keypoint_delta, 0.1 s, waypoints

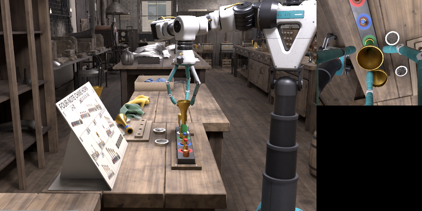R 102 284 1358, 0 100 0, -68 0 74, 65, tips 0 -38 199, 33 19 199, -33 21 199. Base. Camera 471, 0 22 98, 100 1 0

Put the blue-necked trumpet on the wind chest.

R500488501496500505504500494t500504500i496498500m502497500 B500500500
